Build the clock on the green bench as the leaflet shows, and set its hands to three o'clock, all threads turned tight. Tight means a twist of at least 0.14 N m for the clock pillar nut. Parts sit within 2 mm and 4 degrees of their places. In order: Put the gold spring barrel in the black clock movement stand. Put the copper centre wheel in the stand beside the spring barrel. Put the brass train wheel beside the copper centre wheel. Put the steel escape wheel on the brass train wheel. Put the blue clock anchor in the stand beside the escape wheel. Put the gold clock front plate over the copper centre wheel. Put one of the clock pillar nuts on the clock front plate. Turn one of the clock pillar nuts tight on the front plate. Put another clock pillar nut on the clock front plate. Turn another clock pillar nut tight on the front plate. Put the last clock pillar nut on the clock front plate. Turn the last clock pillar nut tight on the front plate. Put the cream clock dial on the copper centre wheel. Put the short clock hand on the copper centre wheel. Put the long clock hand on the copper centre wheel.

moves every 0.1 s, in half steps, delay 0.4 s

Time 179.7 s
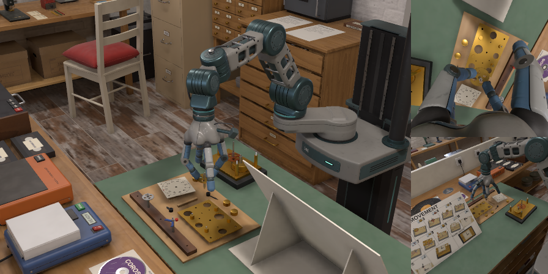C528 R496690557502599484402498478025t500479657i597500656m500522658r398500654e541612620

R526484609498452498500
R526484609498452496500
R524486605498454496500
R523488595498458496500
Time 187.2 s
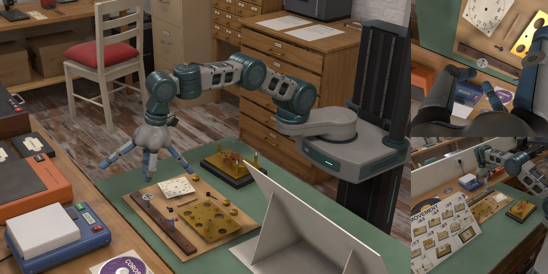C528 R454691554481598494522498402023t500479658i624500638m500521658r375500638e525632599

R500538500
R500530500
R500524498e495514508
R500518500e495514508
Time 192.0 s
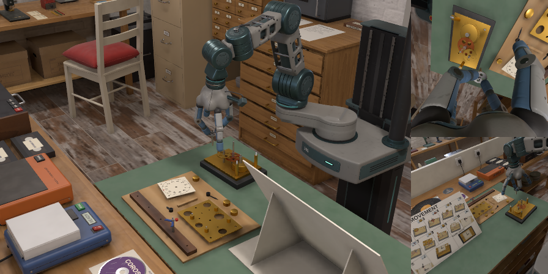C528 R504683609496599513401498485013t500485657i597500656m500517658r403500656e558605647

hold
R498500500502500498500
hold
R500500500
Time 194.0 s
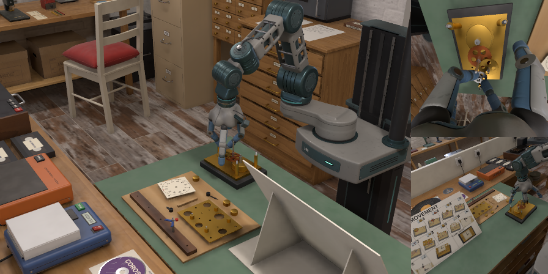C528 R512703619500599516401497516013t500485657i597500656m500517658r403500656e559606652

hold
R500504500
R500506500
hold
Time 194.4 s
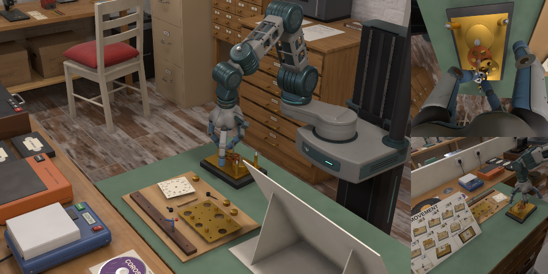C528 R512704619500599516401497516013t500485657i597500656m500517658r403500656e559606652

R500502500t500510495
Rt500507496i507500497m500487493r493500497
Rt500500499i515500492m500496497r485500492
Rt500496500i522500486m500503499r478500486
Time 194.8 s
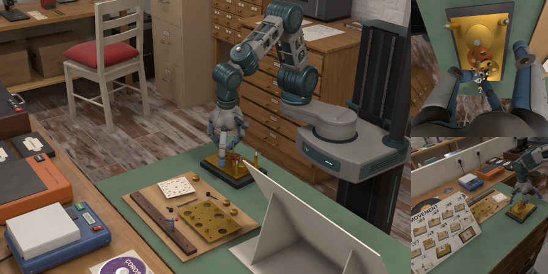C528 R512704619500599516401497516013t500485657i597500656m500517658r403500656e559606652

Rt500495500i518500487r482500487
Ri512500491m500505500r488500490
Rt500498500i507500494m500502500r493500494
hold
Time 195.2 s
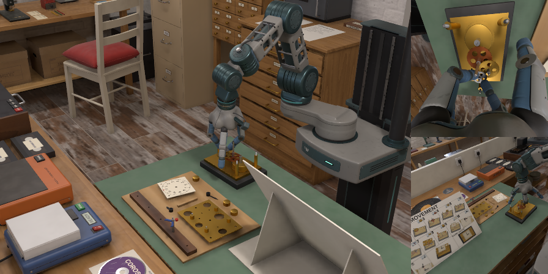C528 R512705619500599516401497516013t500484657i607500651m500516658r393500651e559606652

Ri502500498
hold
hold
R500476500
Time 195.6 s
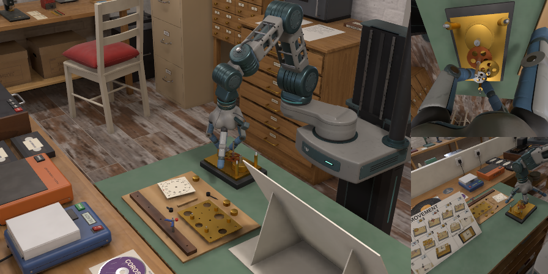C528 R512705619500599516401497516022t500479657i623500639m500520657r377500639e559606652

R498450500498502500500
R488434495494506503500
R477436486489514507500
R466458455485528509500t500503499i499500501m500495498r502500502
R459482422483538508500t500499500i500500499m500501500r499500500
R457498399485536507500t500503499i499500500m500496499r501500501
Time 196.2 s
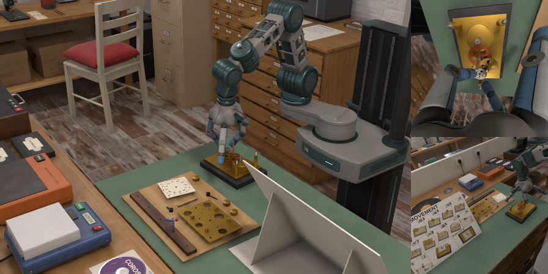C528 R512700619500599516401497517022t500479657i624500638m500520657r376500638e560605653

R460502394487530505500t500505498i496500504m500493497r503500503
R462500394488522503500t500507497i494500505m500490496r507500506
R462498394490516501500t500498502i502500499m500503502r499500499
R462496394492514501500t500495502m500507503
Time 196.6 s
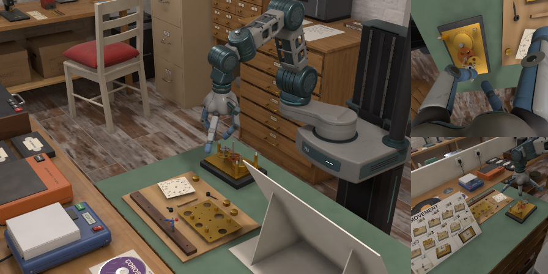C528 R506690610496600506406494534018t500481657i623500639m500518656r377500639e559605652

R460494394494512501500
R460494394496510504500
R460494394496510504500r499500499
R462498394494514503500e464546414
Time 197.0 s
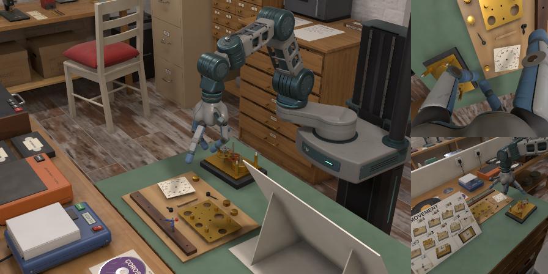C528 R497690588495600499414496551008t500485655i620500642m500512654r380500642e550609639

R460502394494518503500e466552412
R462508396493520505500
R464512394493524505500
R466516398491528505500
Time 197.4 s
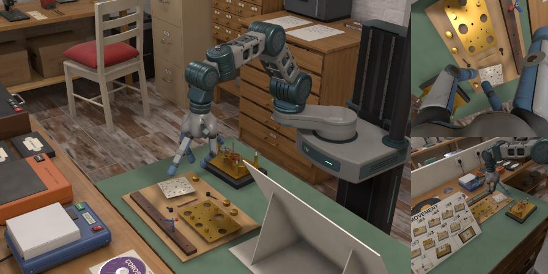C528 R489689566494600497419497558020t500480657i624500638m500519657r376500639e541616621

R467518404491530505500
R473518427491524505500
R483514448494518503500
R490506477
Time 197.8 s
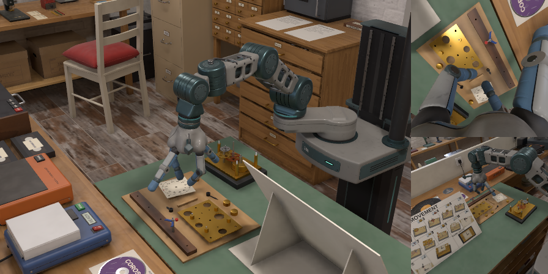C528 R481690544492599494429498570020t500480657i624500638m500519657r376500638e534627601

R497502492
R498500498500500502500
hold
R500500500
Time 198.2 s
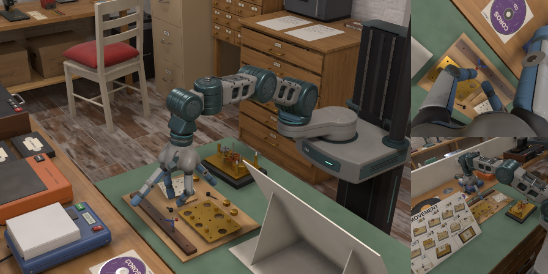C528 R475693528489599491442501582020t500480657i624500638m500519657r376500638e532638586

hold
hold
R500520500502500498500
R500540500505500494500
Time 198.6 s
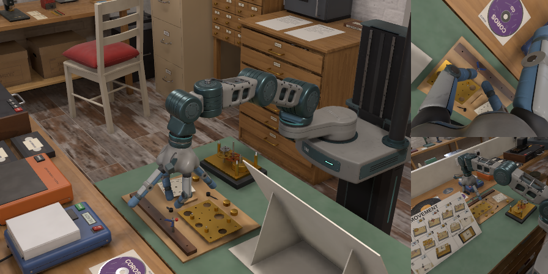C528 R475694526488599491443501582020t500480657i624500638m500519657r376500638e532638584

R498550500505502494500
R498550500504502496500
R500542500502500498500
R500534498e494524503
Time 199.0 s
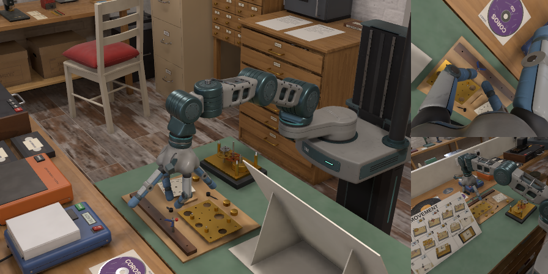C528 R475695527488599491443500582020t500480657i624500638m500519657r376500638e532639584

R500528500e493522505
R500524500e495512506
R500514500
hold
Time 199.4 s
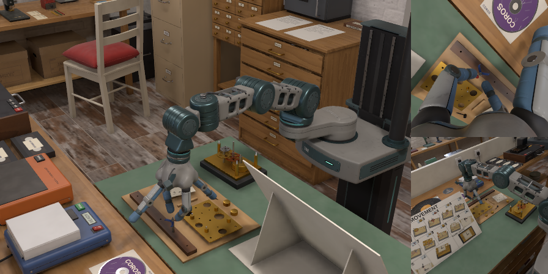C528 R475705527491599494444500583020t500480657i624500638m500519657r376500638e530644582

hold
hold
hold
Rt500504500m500496500
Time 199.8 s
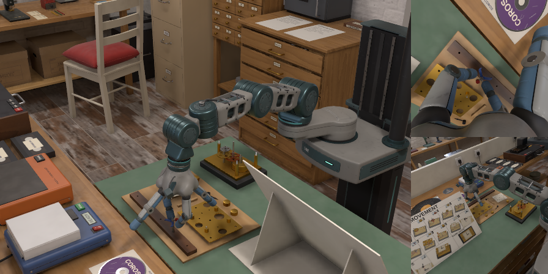C528 R475710527491599494444500583020t500480657i624500638m500519657r376500638e529647583

hold
Rt500504500m500495500
Rt500504500m500495500
Rt500504500m500495500
Rt500504500m500495500
Rt500504500m500495500
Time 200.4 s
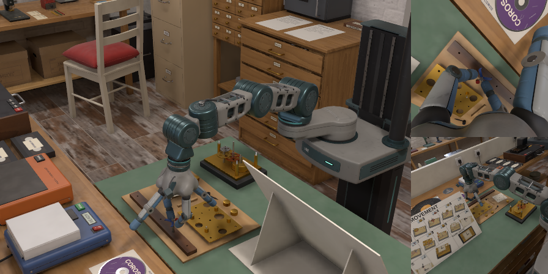C528 R475710527491599494444500583015t500483657i624500638m500517657r376500638e529647583

Rm500499500
Rt500504497i499500501m500492495r502500501
Rt500509494i496500504m500484490r507500506
Rt500512492i493500506m500479486
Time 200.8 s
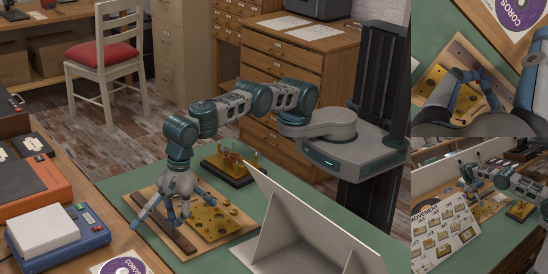C528 R475710527491599494444500583005t500487657i624500638m500512657r376500638e529647583

Ri493500506m500481488r507500505
R500494500i493500505r507500505
R500484500t500511494i493500505r507500505
R504470502i493500505r507500505
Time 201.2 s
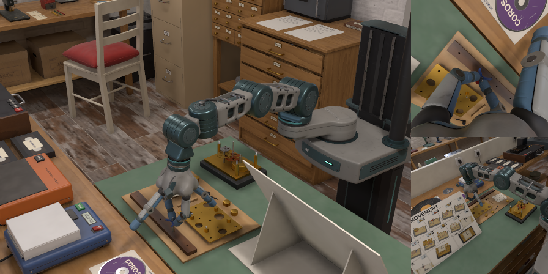C528 R475710527491599494444500583001t500489656i623500639m500510657r378500640e529647583

R509456507i493500505r507500505
R511452511i493500505r507500504
R511454511i493500504r507500504
R507468507i495500503r508500504
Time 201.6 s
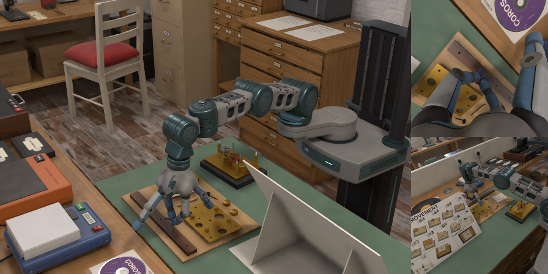C528 R475709526491599494444500583000t500490656i614500646m500509656r387500647e530646583

R504484502r507500504
Ri496500502
hold
hold
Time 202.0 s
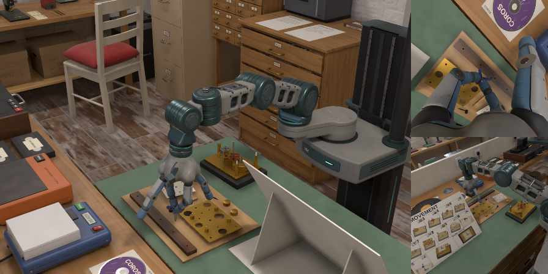C528 R477699528491599494444500583000t500490656i606500652m500509656r395500652e531640585

R507494527i497500501r501500500
R517490556
R526482587498500500500i497500501
R535480598
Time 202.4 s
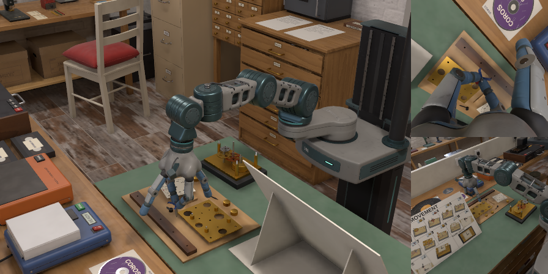C528 R477698529491599494444500583000t500490656i602500654m500509656r402500656e532639585

R540478604
R540476606500498498500
R540478606e538454606
R540478606e540462602
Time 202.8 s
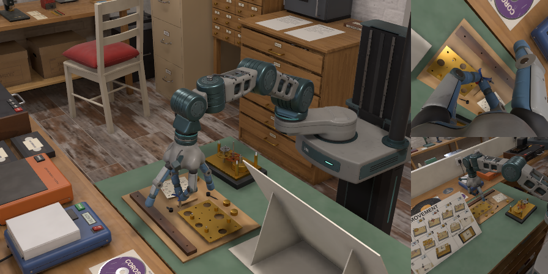C528 R480696539490599494444500583000t500490656i598500655m500509656r403500656e533633597

R540478606500500498500e545458599
R540478606
R542480604
R542480604500498498500
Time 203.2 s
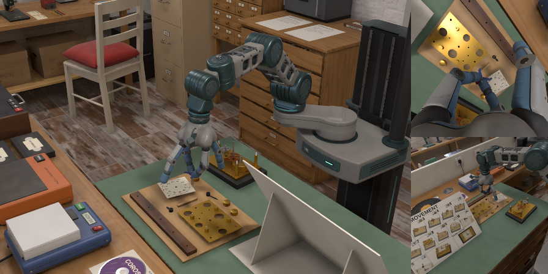C528 R488691560490599493443500582000t500490656i597500656m500509656r403500656e541621620

R544480605
R544480605500496498500
R548480603
R549484601502496498500
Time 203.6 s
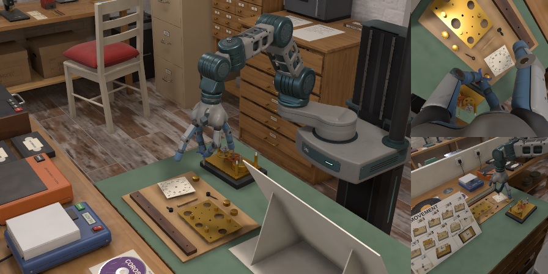C528 R497687582490599493443500582000t500490656i597500656m500509656r403500656e551612640

R551492599502494500500
R550500591500494500500
R539508572500496498500
R527512549
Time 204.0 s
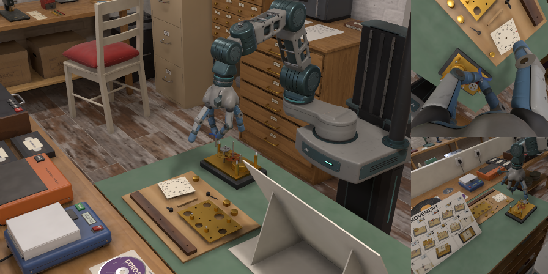C528 R507683604490599492441501581000t500490656i597500656m500509656r403500656e564605658

R514510523
R505504509500498500500
hold
hold
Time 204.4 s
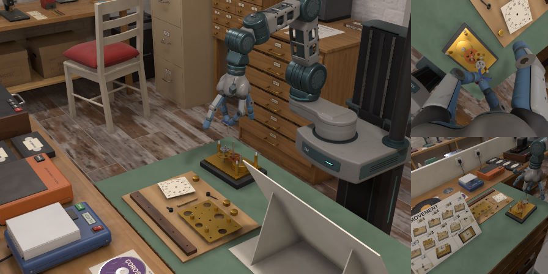C528 R517683622490599491438500579000t500490656i597500656m500509656r403500656e578602672

hold
R500522500502502498500
R502548500
R502564498502500500500
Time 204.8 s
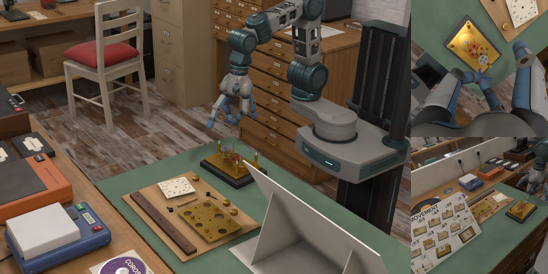C528 R519684626490599491437501578000t500490656i597500656m500509656r403500656e580601674

R502566500
R500558500
R500548500e489512487
R500534498
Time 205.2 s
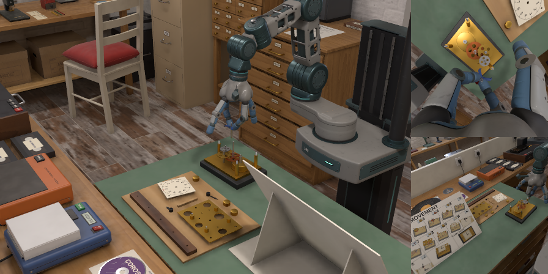C528 R519691626491599493438500579000t500490656i597500656m500509656r403500656e578602673

R500524498
R498518498
R498514500
R500510500
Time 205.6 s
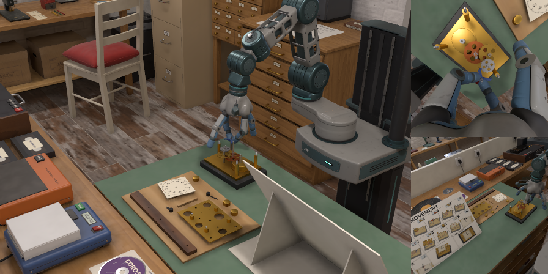C528 R519702625491599493438500578000t500490656i597500656m500509656r403500656e575603670

R498508500
R498506500
R500502500
hold
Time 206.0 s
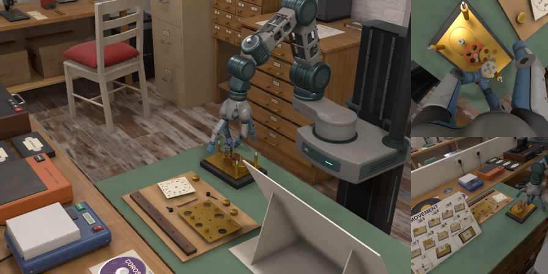C528 R519706625491599493438500578000t500490656i597500656m500509656r403500656e573604668

hold
R500502500
R500506500
hold
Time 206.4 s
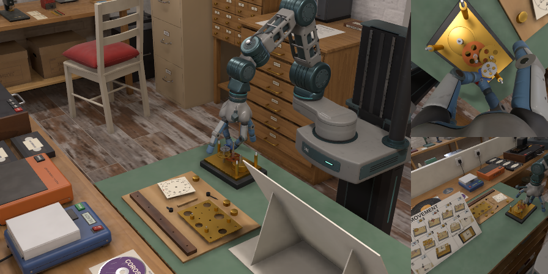C528 R518707625491599493438500578000t500490656i597500656m500509656r403500656e573605668

Rt500508496m500485491
Rt500503499m500495498
Rt500499500m500501500
Rt500497500m500503500
Rt500496499m500504499
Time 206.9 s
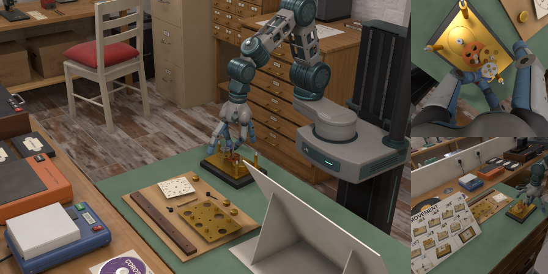C528 R518708625491599493438500578000t500490656i597500656m500509656r403500656e573605668

hold
Rt500498500i503500498m500504500r497500498
Rt500498501i514500493m500504501r487500493
Rt500498501i515500491r485500491
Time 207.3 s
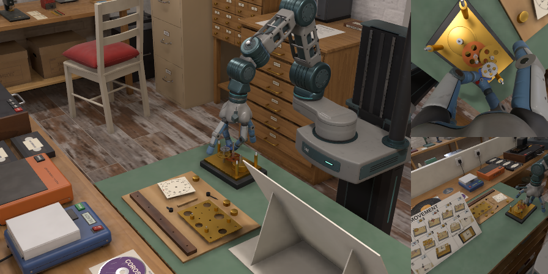C528 R518708625491599493438500578004t500488656i597500656m500511657r403500656e573605668

Rt500498501i517500489m500502501r481500488
Rt500498501i513500490r485500490
Ri510500492r489500492
Ri507500494m500501500r494500495
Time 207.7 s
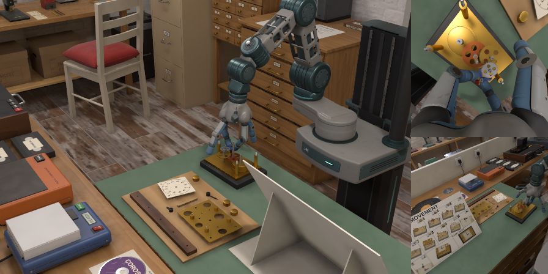C528 R518708625491599493438500578012t500485656i601500654m500515656r399500654e573605668

Rr497500497
R500488500i503500498
R500466500
R502446498500498500500
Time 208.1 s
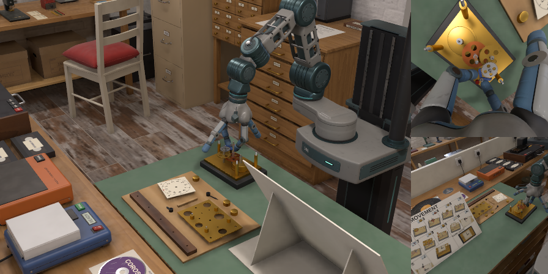C528 R518708625491599493438500578016t500482657i619500642m500517657r379500641e573605668

R507436493502492500500
R508432477504478498500t500488500m500512500
R507430452506460499500t500477500m500524500
R499444430508446499500t500469500m500534500
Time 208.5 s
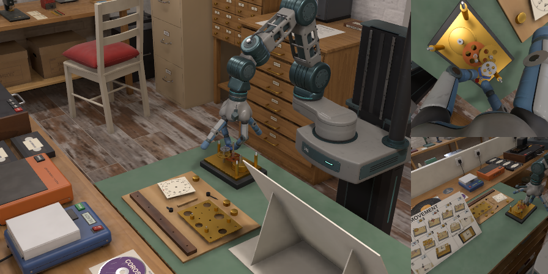C528 R518705625491599493438500578017t500482657i624500638m500518657r377500638e574604669

R486472410508436499500t500472500m500530500
R478498397508430499500t500482500
R472512395506432501500
R472516395506436503500m500503500
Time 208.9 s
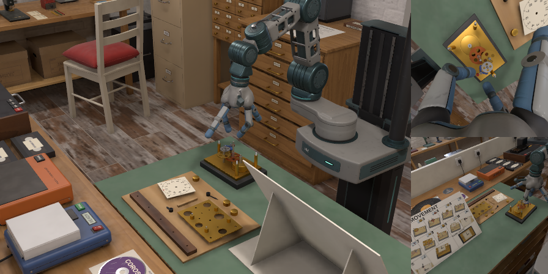C528 R520691620492599493426498568038t500471658i624500638m500528658r376500638e576602670

R472518397504442502500
R470522397504448500500e448534415
R470524399502454500500e452542417
R471524401502460500500
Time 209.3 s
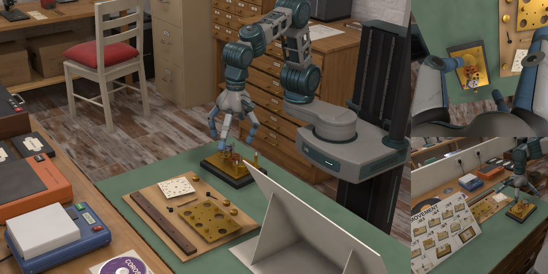C528 R516688600495600496403496526094t500443658i624500638m500556658r376500638e565605656

R471526401502468500500
R470526399502472500500
R469526401502472500500
R471524403502470500500
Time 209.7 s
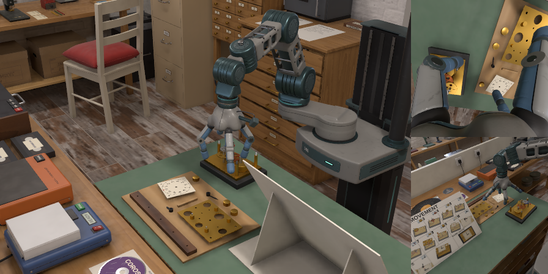C528 R510692579497600497401496486096t500443658i624500638m500557658r376500638e554612638

R473522403502468498500
R478516418500472498500
R484512440500478500500
R491506465500486500500
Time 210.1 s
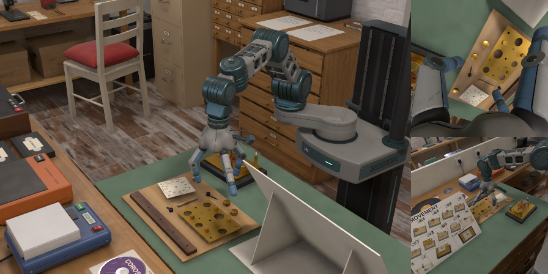C528 R503697558498600499407498464096t500443658i624500638m500557658r376500638e544621618

hold
hold
hold
hold
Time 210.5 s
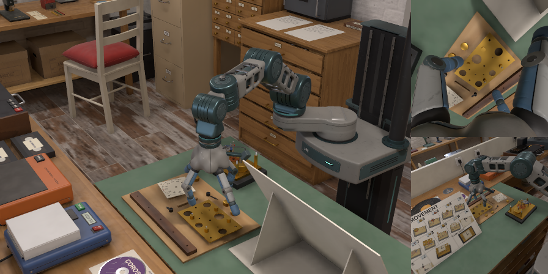C528 R499701541500600500416501446096t500443658i624500638m500557658r376500638e538630601

R500522498
R500542500
R500552500
R500548500e496522500
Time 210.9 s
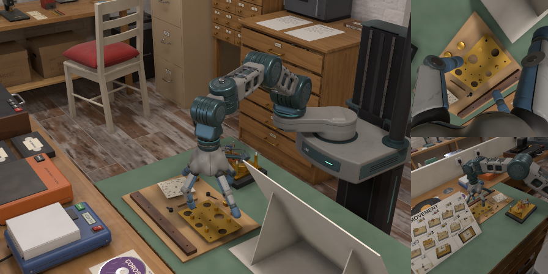C528 R498701539500600500418501443096t500443658i624500638m500557658r376500638e537631599

R500544500
R498534500
R500520500
hold
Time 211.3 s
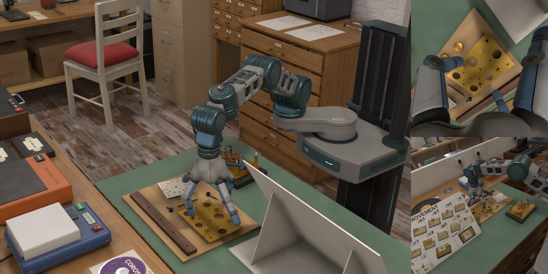C528 R498708539500600500418501443096t500443658i624500638m500557658r376500638e537633599

hold
hold
hold
R500504500
